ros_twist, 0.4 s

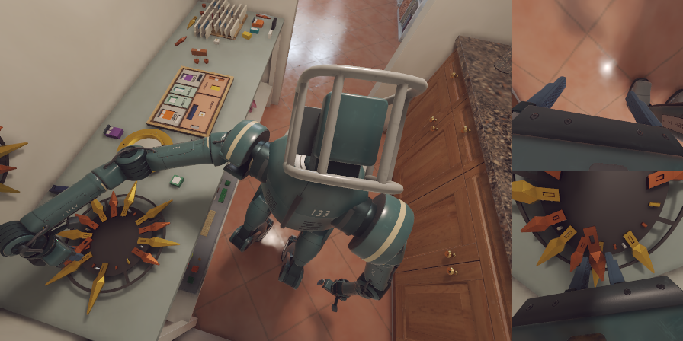R 562 -487 904, 0 0 -100, -2 100 0, 29. L 96 375 295, -1 1 -100, 0 -100 -1, 110. Base. Camera 370 6 1664, -42 -23 -88, -55 83 5

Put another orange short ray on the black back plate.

right_twist: {linear: {x: 0.000, y: 0.000, z: 0.000}, angular: {x: 0.00, y: 0.00, z: 0.00}}
right_gripper: {position: 0.019}
left_twist: {linear: {x: 0.000, y: 0.000, z: 0.000}, angular: {x: 0.00, y: 0.00, z: 0.00}}
left_gripper: {position: 0.110}
cmd_vel: {linear: {x: 0.019, y: -0.004}, angular: {z: 0.192}}
